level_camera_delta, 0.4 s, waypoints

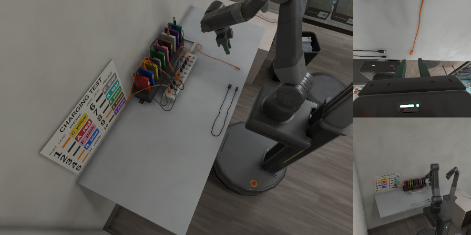R 274 867 850, 43 89 -12, 26 0 96, 32. Base. Camera 991, 0 89 46, 100 0 0

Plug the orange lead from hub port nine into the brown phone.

R540540500477532445500 B500500500
